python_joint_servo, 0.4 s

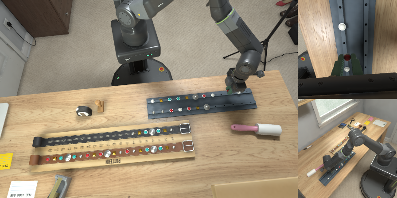R joints -48 57 69 0 54 -35, 507 400 79, 0 0 -100, 99 -12 0, 17. Torso joints 450. Base. Camera 870 -47 928, -43 5 -90, 21 98 -5
arm.servo_j([-0.837, 0.994, 1.208, 0.002, 0.935, -0.613])
arm.gripper.move(0.017)
torso.move(0.450)
base.move(0.000, 0.000, 0.000)

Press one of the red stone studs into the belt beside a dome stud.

arm.servo_j([-0.686, 0.899, 1.381, 0.001, 0.863, -0.763])
arm.gripper.move(0.000)
